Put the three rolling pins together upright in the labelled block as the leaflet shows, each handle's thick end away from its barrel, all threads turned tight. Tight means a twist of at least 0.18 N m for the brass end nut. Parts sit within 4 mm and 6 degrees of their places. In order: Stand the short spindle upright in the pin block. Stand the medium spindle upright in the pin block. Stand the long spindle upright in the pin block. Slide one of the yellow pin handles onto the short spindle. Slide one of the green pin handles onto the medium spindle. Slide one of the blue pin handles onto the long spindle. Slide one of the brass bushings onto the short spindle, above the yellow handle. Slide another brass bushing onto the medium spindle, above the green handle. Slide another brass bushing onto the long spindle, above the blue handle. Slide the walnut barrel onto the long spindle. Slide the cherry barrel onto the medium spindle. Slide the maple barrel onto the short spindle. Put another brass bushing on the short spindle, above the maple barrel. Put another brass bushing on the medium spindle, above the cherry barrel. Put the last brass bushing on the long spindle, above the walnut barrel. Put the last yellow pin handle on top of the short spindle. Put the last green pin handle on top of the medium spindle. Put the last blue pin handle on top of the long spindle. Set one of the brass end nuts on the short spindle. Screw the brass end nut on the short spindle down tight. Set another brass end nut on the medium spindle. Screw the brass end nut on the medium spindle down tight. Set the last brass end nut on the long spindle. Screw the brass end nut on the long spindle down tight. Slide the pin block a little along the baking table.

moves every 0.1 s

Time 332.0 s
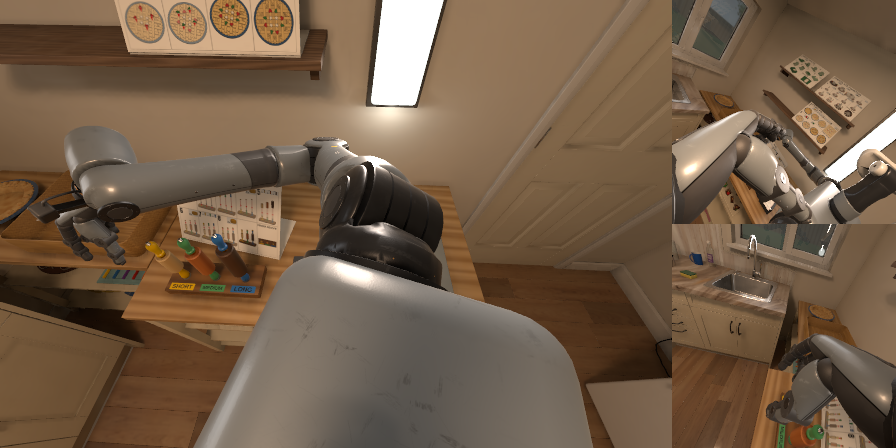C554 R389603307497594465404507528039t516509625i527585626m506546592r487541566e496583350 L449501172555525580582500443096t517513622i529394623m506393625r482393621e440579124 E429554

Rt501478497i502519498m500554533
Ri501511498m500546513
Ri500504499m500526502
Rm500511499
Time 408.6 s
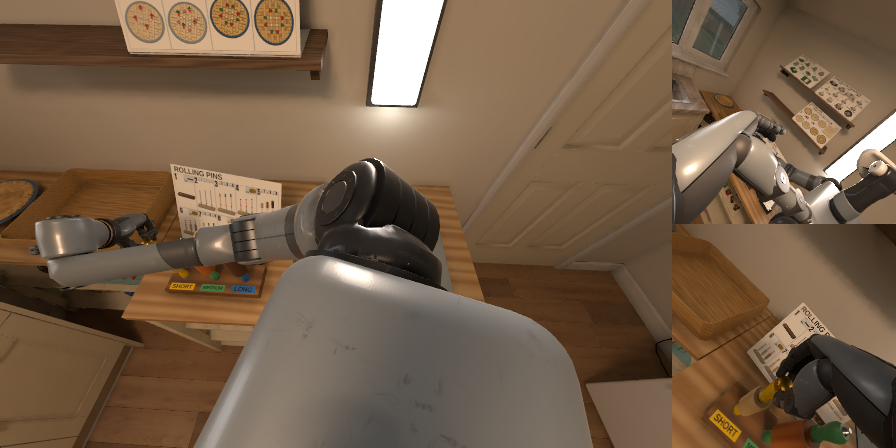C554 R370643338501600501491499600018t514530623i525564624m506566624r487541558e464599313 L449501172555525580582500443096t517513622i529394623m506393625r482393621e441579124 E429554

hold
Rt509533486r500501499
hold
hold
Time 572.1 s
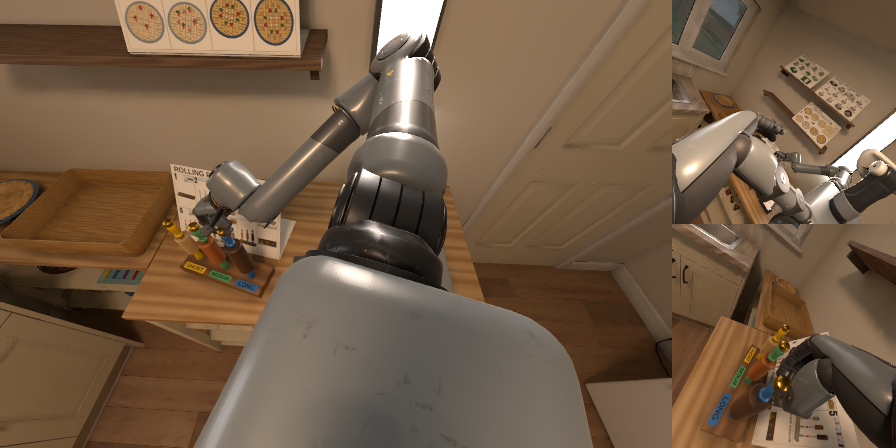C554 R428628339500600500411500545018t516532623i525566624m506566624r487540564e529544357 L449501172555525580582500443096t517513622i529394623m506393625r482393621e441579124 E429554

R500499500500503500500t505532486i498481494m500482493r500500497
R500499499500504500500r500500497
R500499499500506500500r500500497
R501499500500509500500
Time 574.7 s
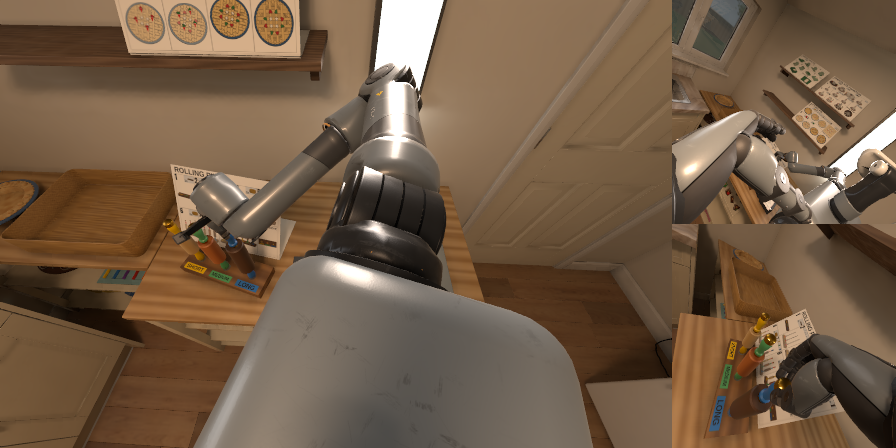C554 R428629339500600500432500573018t519530623i525563624m506567625r486543556e525555358 L449502172555525580582500443096t517513622i529394623m506393625r482393621e441580124 E429554

Rt500499500i500501500m500501500
Rt500499500i500502500m500502500
Rt501498500i500502500m500502500
Rt500493500i501506500m500505500r500499502
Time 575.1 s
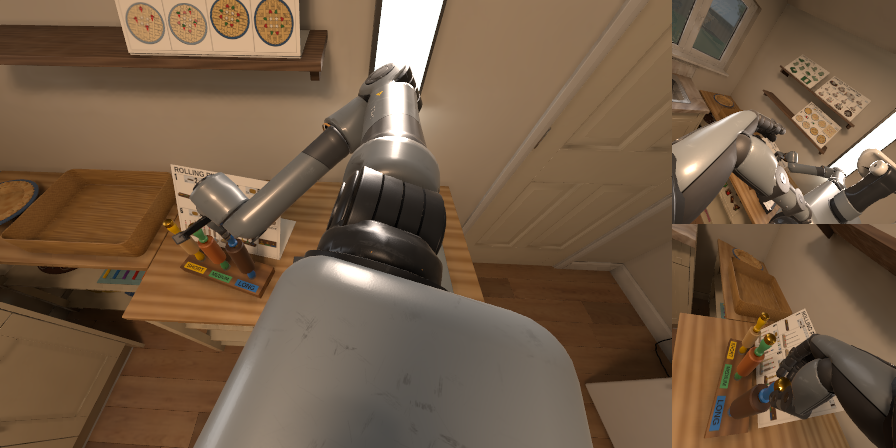C554 R429629339500600500432500573024t520528624i525566624m506569625r486543556e525555358 L449502172555525580582500443096t517513622i529394623m506393625r482393621e441580124 E429554

Rt499492500i501508500m500506500r500499505
Rt498495500i501506500m500503500r500499505
Rt498498500i500502501m500499500r500499505
Rr500499505
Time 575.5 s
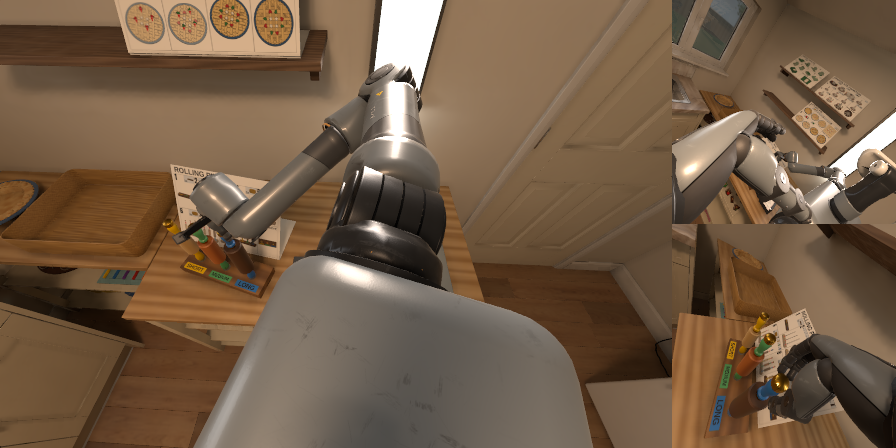C554 R429629339500600500432500574035t518521624i526573625m506573625r487541562e525555358 L449502172555525580582500443096t517513622i529394623m506393625r482393621e441580124 E429554

Ri500499500r500499505
hold
hold
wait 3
R499499500
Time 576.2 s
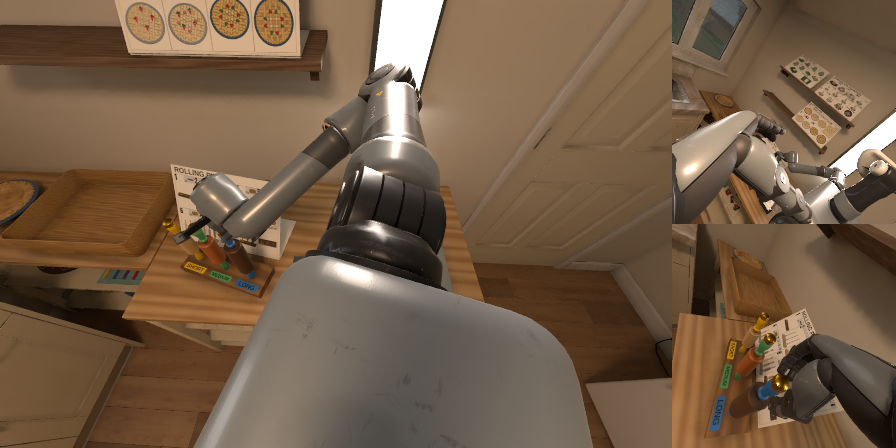C554 R429629339500600500432500574034t517521624i526572624m506572625r487541566e525555358 L449502172555525580582500443096t517513622i529394623m506393625r482393621e441580124 E429554

hold
hold
hold
R499500499500501500500t499506500i500495500m500494500
Rt499511500i499490500m500488500
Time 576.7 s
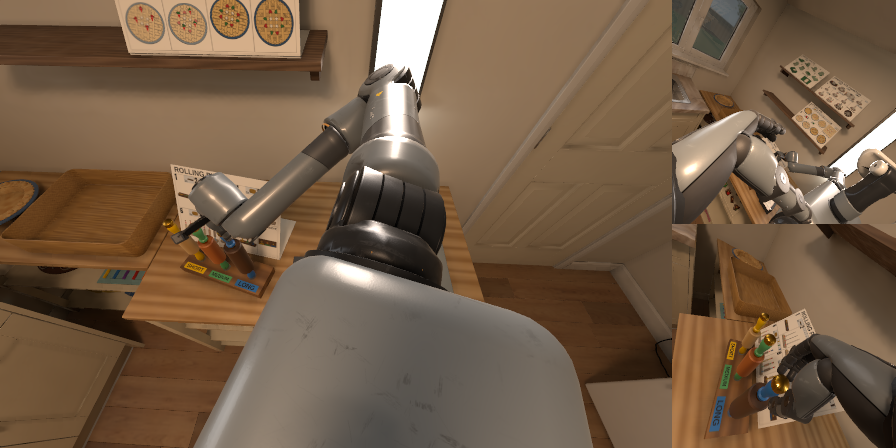C554 R428629339500600500433500574032t517522624i526571624m506571625r487541566e525556358 L449502172555525580582500443096t517513622i529394623m506393625r482393621e441580124 E429554

R499500499500502500500t500512500i499489500m500489500
Rt501504499i500498500m500498499
R500501500500502500500t502517494i500494497m500494496r500500498
Rt504530488i499488495m500488493r500500497
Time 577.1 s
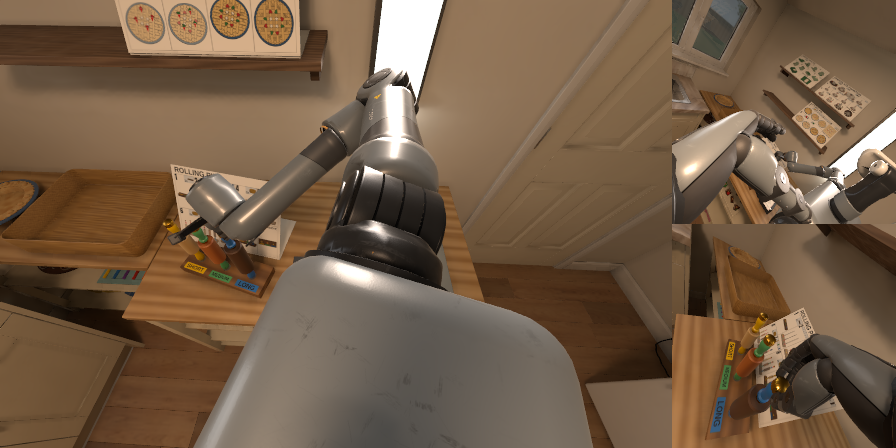C554 R428629338500600500435500576020t517528623i525566625m506564625r487541566e524557358 L449502172555525580582500443096t517513622i529394623m506393625r482393621e441580124 E429554

R500500500500502500500t504533486i499484494m500485493
R500499500500502500500t504533486i498481494m500483493r500500497
R500499500500503500500m500483492r500500497
R500499500500504500500
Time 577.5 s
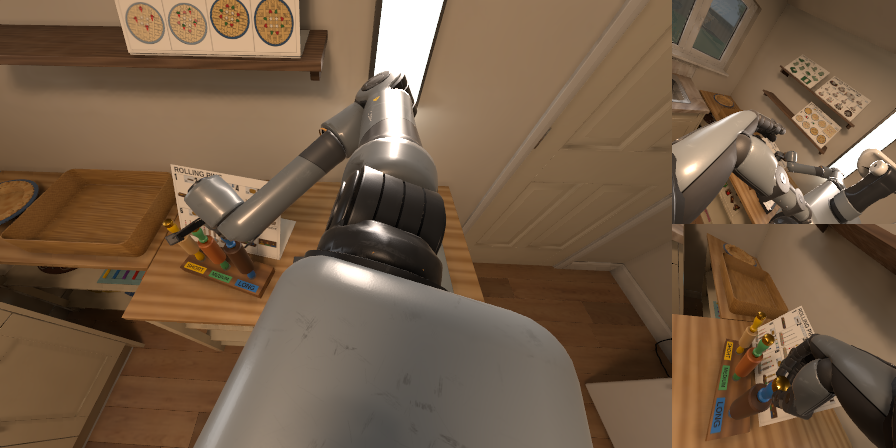C554 R428629338500600500437500578018t516530623i525565624m506564624r487541562e524558358 L449502172555525580582500443096t517513622i529394623m506393625r482393621e441580124 E429554

R500500500500506500500t505534485r500500497
R500500500500508500500
R500500499500509500500
R500500500500509500500r500501498
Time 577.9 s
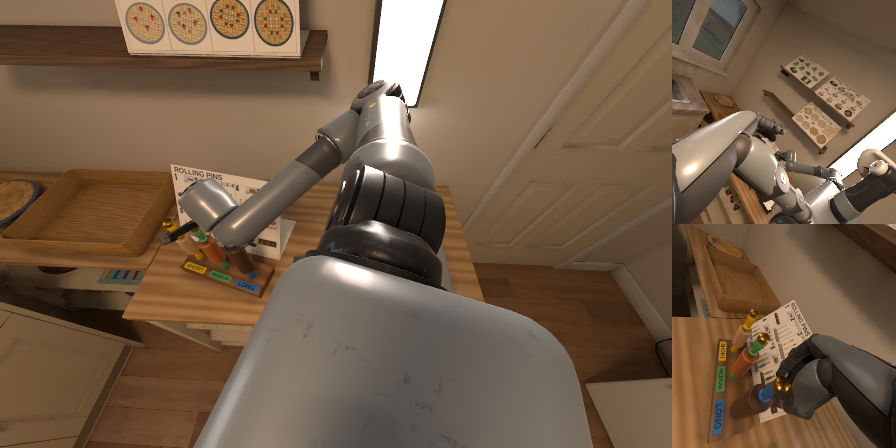C554 R428629338499600500446500584018t514530623i525564624m506564624r487541559e522562358 L449502172555525580582500443096t517513622i529394623m506393625r482393621e441580124 E429554

R500500500500506500500
Rt508533486i499484494r500501498
hold
hold
Rt508532486m500484493r500501499
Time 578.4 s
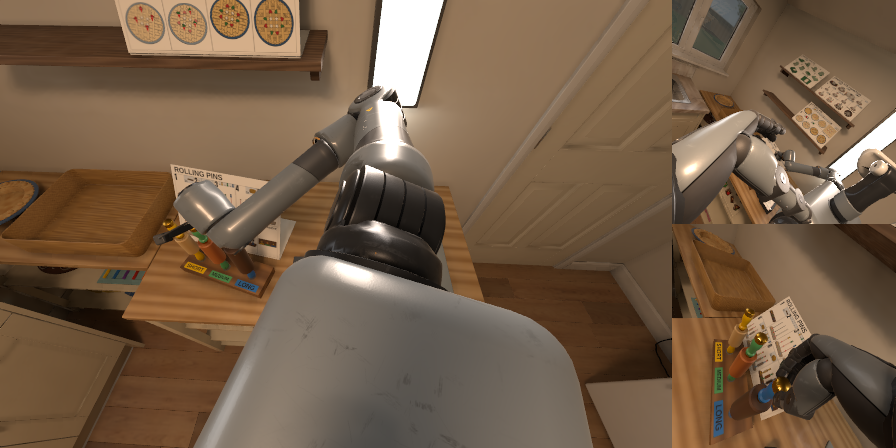C554 R428629338499600500451500587017t514530623i525564624m506564624r487542557e521564357 L449502172555525580582500443096t517513622i529394623m506393625r482393621e441580124 E429554

R501500500500501500500
R501500500500505500500
R500500500500509499500
R500500500500511499500
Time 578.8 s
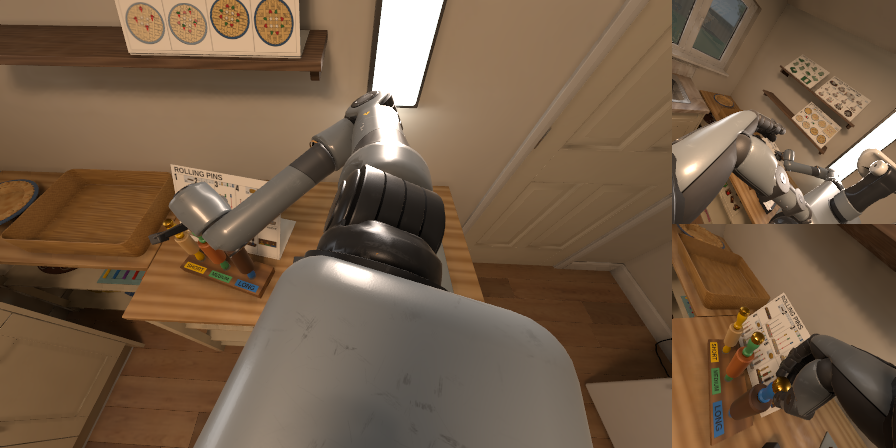C554 R428629338500600500458500591017t513530623i525564624m506564624r486543556e519566357 L449502172555525580582500443096t517513622i529394623m506393625r482393621e441580124 E429554

R500500500500511500500t510532486
R501500499500507500500
R501499499500503500500
hold
hold
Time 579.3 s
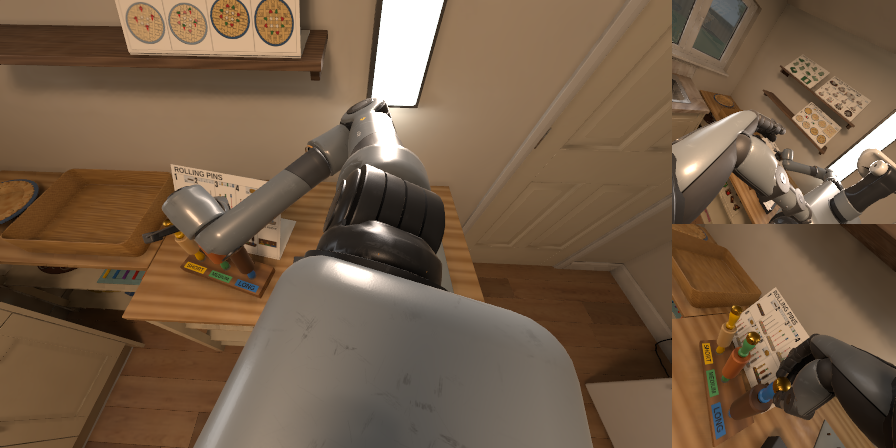C554 R428629338500600500466500594018t514530623i525564624m506565625r486543556e517569357 L449502172555525580582500443096t517513622i529394623m506393625r482393621e441580124 E429554

Rt505517495i499492498m500491497
R500498500t499500500i500499500m500499500
Rt500499500i500501500m500501500
R501498500t500499500i500501500m500501500
R501498500t501499500i500502500m500502500
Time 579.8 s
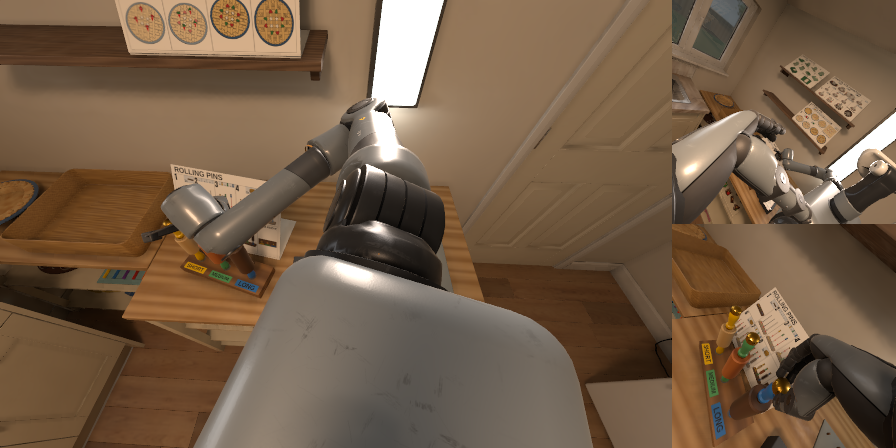C554 R428628338500600500466500594023t513527623i525566625m506567625r486543556e517569357 L449502172555525580582500443096t517513622i529394623m506393625r482393621e441580124 E429554

R500496500t501498500i500502500m500502500
R500490500t502491500i501509500m500508499r500499504
R501484501500501500500t502491500i501511500r500497506
R503481507500503501500t502494500i501507500r500498508
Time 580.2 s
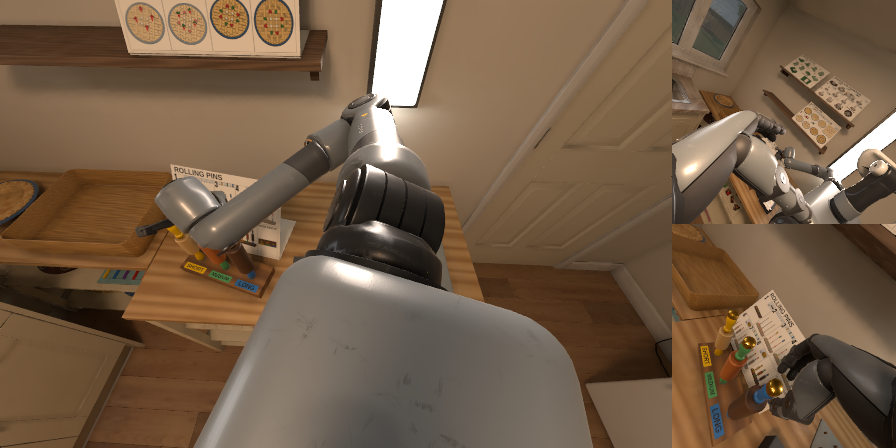C554 R428623339499600500467500595039t515519623i526575625m506574624r487541561e517567357 L449502172555525580582500443096t517513622i529394623m506393625r482393621e441580124 E429554

R506482515500506502500i500501500
R512492528500510504500t501500500r500500504
R519505538500513505500e523471500
R524520537500515506500r500500502e524475498
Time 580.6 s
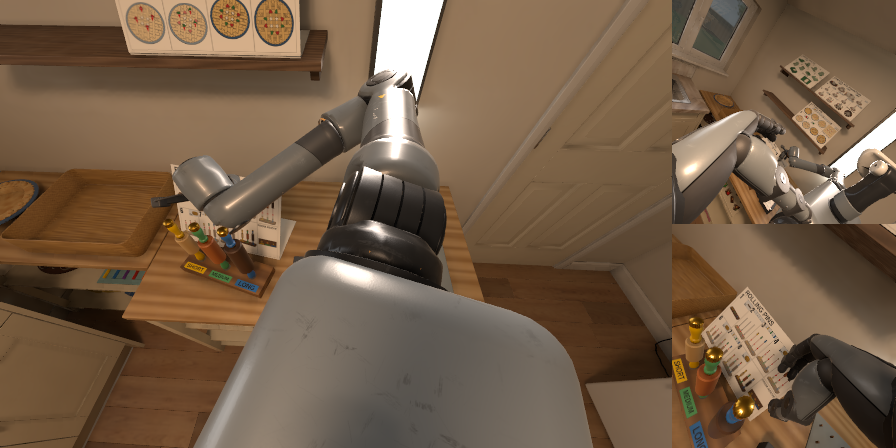C554 R434622352493600501483498599040t516519623i526575625m506575624r487540566e525557358 L449502172555524580582500443096t517513622i529394623m506393625r482393621e441580124 E429554

R526531529500515507500e518489497
R525541517500515506500e513506497
R522546504500514505500e509525496
R518547493500512505500e507536494
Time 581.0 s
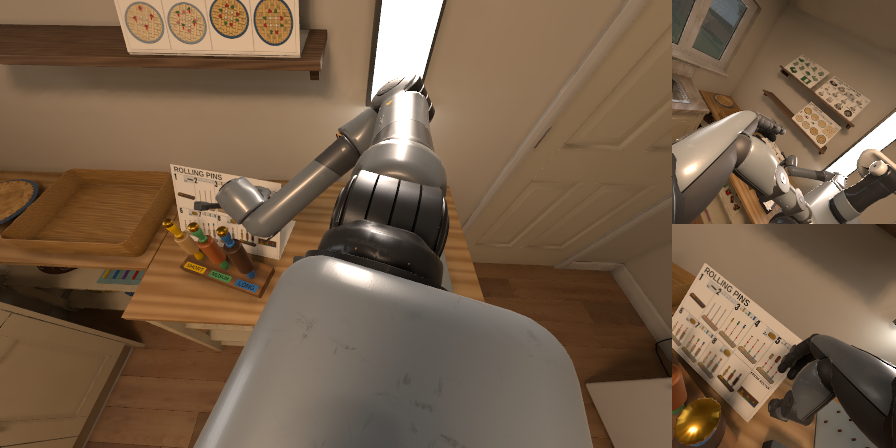C554 R444640357484599503505498600040t516519623i526575625m506575624r487540567e531559356 L449501172555525580582500443096t517513622i529394623m506393625r482393621e441579124 E429554

R516549485500511505500e504543491
R512548479500511504500e501547488
R508547475500510504500e497547485
R503544472501509504500e494546482
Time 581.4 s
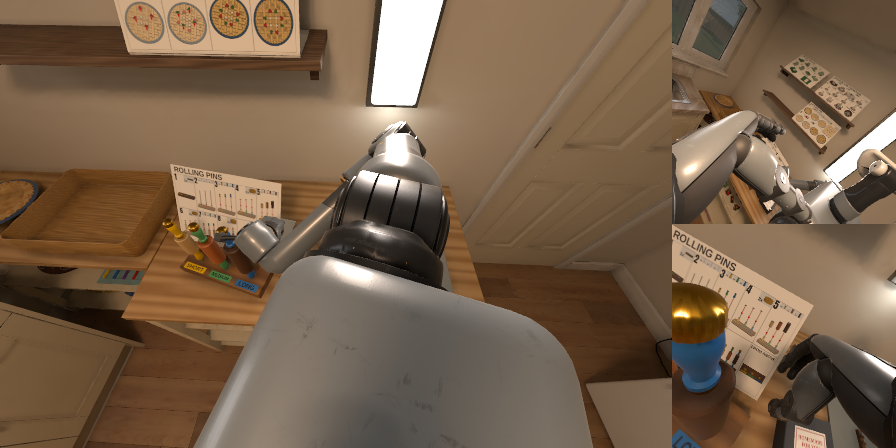C554 R449661348478597506521499598040t516519623i526575625m506575624r487540567e531578351 L449501172555525580582500443096t517513622i529394623m506393625r482393621e441579124 E429554

R499542469501508504500e490545480
R492539470500507503500e486542478
R487535472500507503500e485541474
R485524480500505502500e489534475
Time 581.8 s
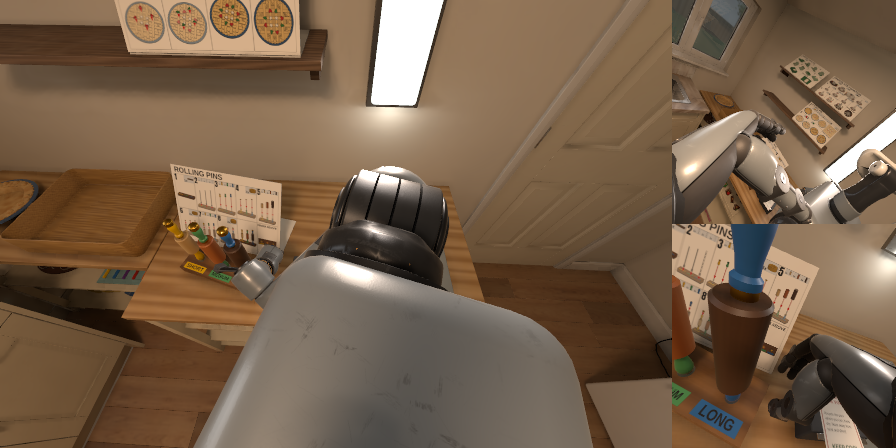C554 R445677336475596509532499595040t516519623i526575625m506575624r487540567e526597341 L449501172555525580582500443096t517513622i529394623m506393625r482393621e441579124 E429554

R487514489499503501500e492521482
R492506495
hold
hold
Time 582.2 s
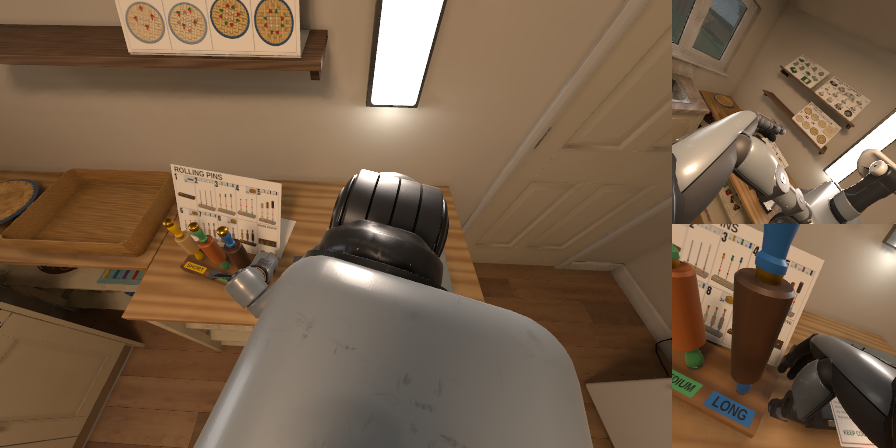C554 R442680334474596509533500594040t516519623i526575625m506575624r487540567e523603336 L449502172555525580582500443096t517513622i529394623m506393625r482393621e441579124 E429554

hold
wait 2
Rt500498501i500503500
Rt500485502i502518499m500509501r500500506
Rt500465497i504537493m500525498r500510528
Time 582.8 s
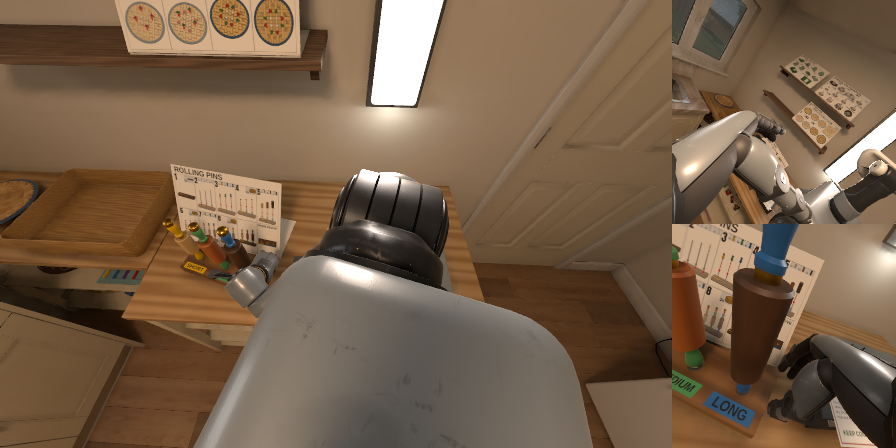C554 R442680334474596509533500594048t516514625i527580625m506577625r487540568e524603336 L449502172555525580582500443096t517513622i529394623m506393625r482393621e441579124 E429554

Rt500454487i505544486m500542491r497548546
Rt501461482i504536483m500545483r494575534
Rt501477485r494573509
Rm500514491
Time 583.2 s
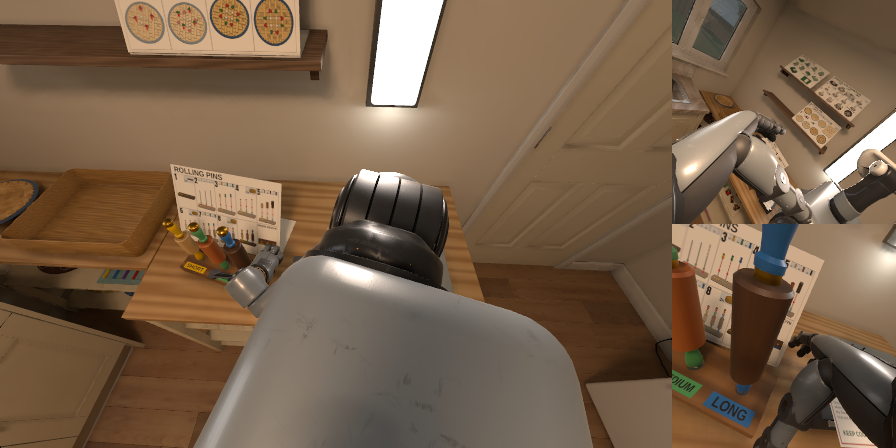C554 R442680334474596509533500594096t518474616i532627608m506627611r482609613e524603336 L449502172555525580582500443096t517513622i529394623m506393625r482393621e441579124 E429554

hold
Rt500497496m500501499r499510495
hold
R498505501t500505503i499495504m500495504r500498503
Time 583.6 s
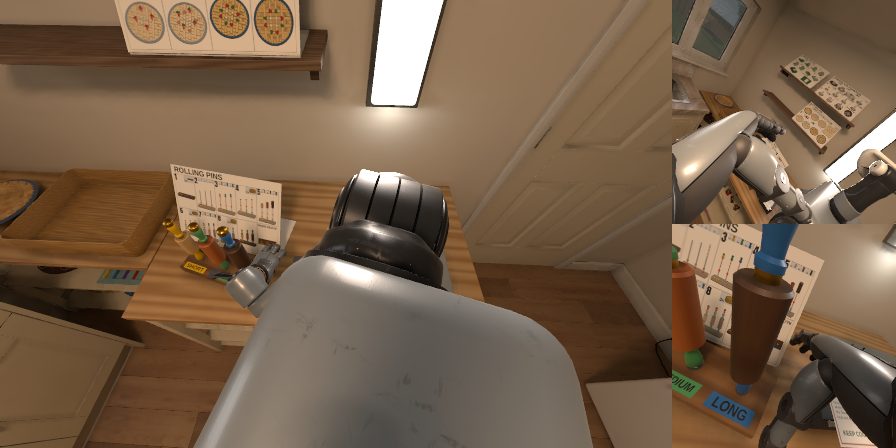C554 R442680334474596509533500594096t517463606i532630607m506631608r480629605e524603336 L449502172555525580582500443096t517513622i529394623m506393625r482393621e441579124 E429554

R496515501
R493523502t500505504i499495504m500495504
R492526502t500503504i500500501m500501500r500497502
R492525502t499505504i500497502m500499501e492513486
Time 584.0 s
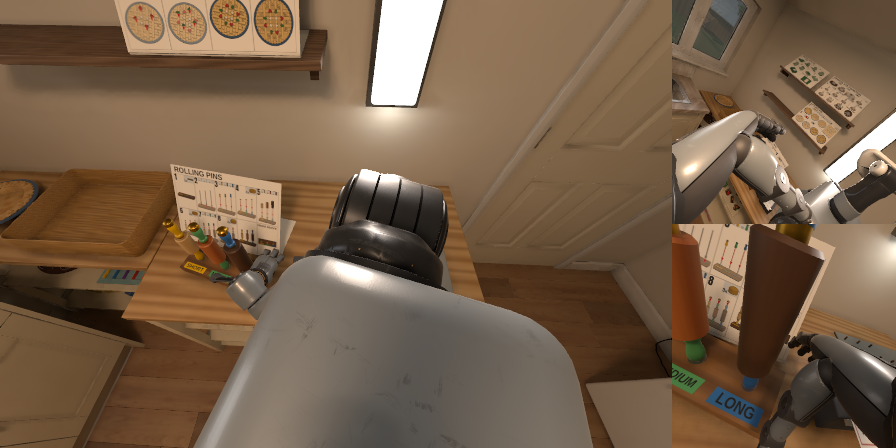C554 R439688334474596509533500594096t517469611i531625611m506626612r480624610e520607333 L449502172555525580582500443096t517513622i529394623m506393625r482393621e441579124 E429554

R493524502t500500501i500498502m500498502e494513485
R495521501t500502501m500498500
R497518501t500509505i500495503m500497501
R498516501t500501501i500498501m500499501
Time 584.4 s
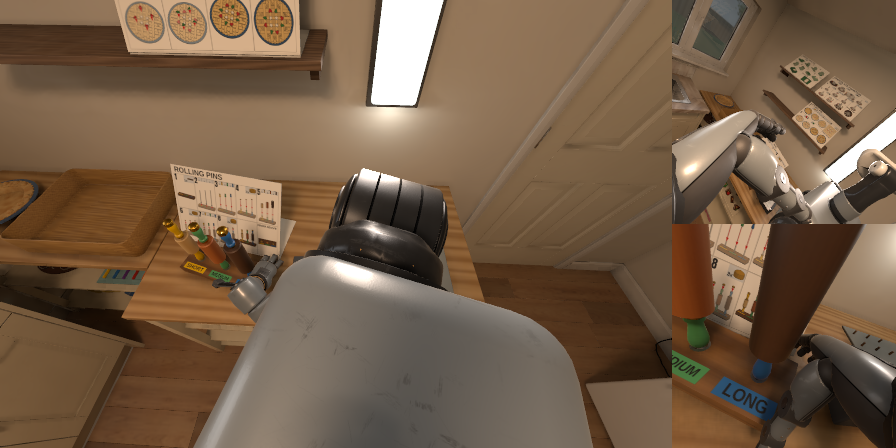C554 R437698335474596509533500594096t517473614i531622613m506624613r480623610e517611328 L449501172555525580582500443096t517513622i529394623m506393625r482393621e441579124 E429554

R498514501t500504502i500497502m500498502
R499510501t500494498i500502499m500500501
hold
hold
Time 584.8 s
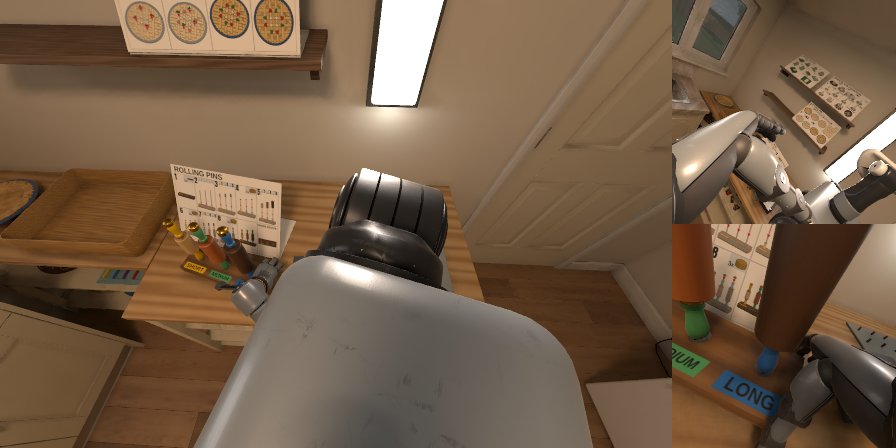C554 R436703335474596509533500594096t517472615i531621614m506623614r480623610e515612326 L449501172555525580582500443096t517513622i529394623m506393625r482393621e441579124 E429554

hold
R500500500t500504501i499494504m500495504r501495504
Rt500510504i499489508m500489508r501490508
Ri499488508m500488508r501489508
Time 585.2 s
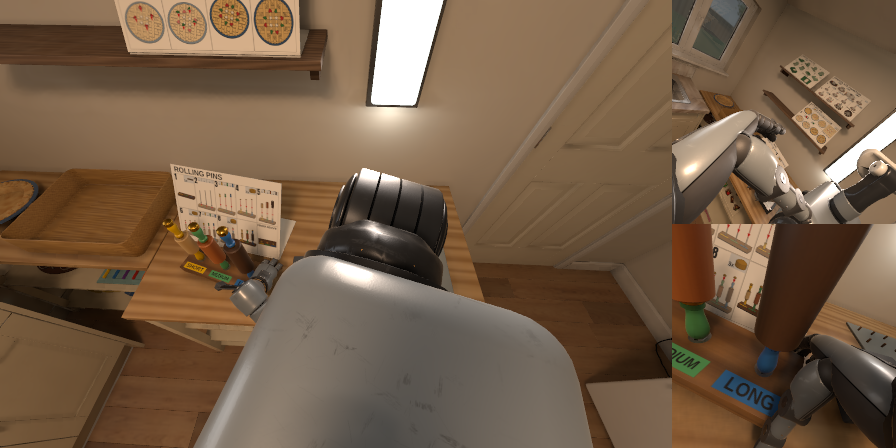C554 R436702335474596509533500594096t517478617i530615619m506616620r481616616e515612326 L449501172555525580582500443096t517513622i529394623m506393625r482393621e441579124 E429554

Ri499488507m500487506r501488507
Rt499497499i500495502m500500499r501494503
Ri500495501
Rt499496498
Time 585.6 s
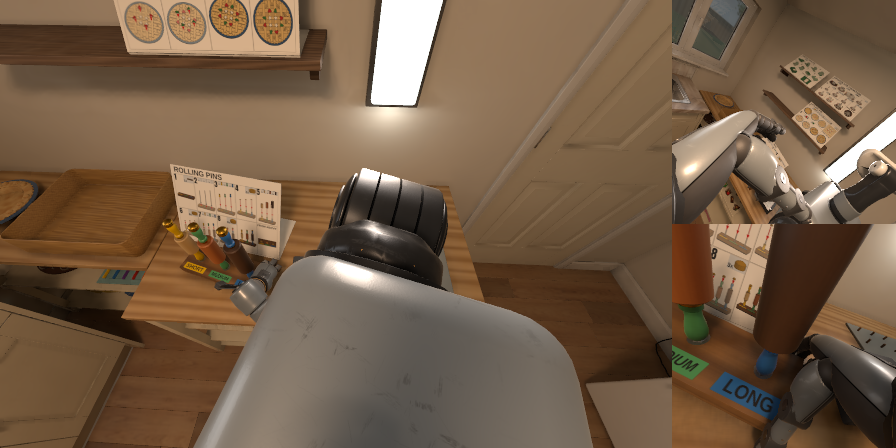C554 R436702336474596509533500594096t516477617i530612620m506613621r482608620e515612326 L449501172555525580582500443096t517513622i529394623m506393625r482393621e441579124 E429554

Rt500502501i500494503m500498501r500497501
hold
Rt500503501
Rr500499500
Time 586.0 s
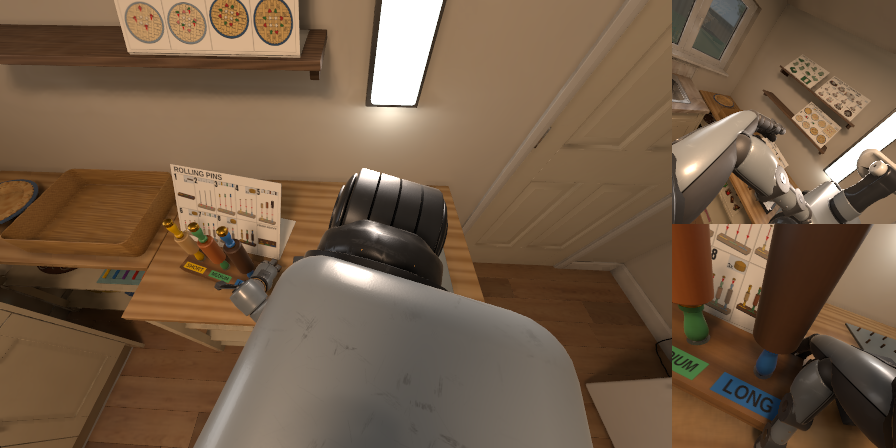C554 R436702336474596509533500594096t517480618i530613620m506611622r482606621e515612326 L449501172555525580582500443096t517513622i529394623m506393625r482393621e440579124 E429554

hold
hold
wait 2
R499502498500499500500
hold
